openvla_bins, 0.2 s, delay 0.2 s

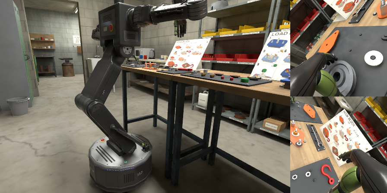R 231 -441 1131, 0 96 26, 40 -24 88, 96, tips 15 -12 123, 21 106 124, 4 106 125, -13 107 122, -28 104 102. L -143 -376 1773, 3 96 28, -100 6 -7, 96, tips 15 17 121, 21 -111 122, 4 -111 123, -13 -112 119, -27 -104 102. Base. Camera 996, 1 -96 -26

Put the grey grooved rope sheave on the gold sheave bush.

128 128 128 128 128 128 255 128 128 128 128 128 128 128 128 128 128 128 128 128 128 128 128 128 128 128 128 128 238 128 118 131 128 138 130 128 136 129 128 136 130 128 133 131 128 128 128
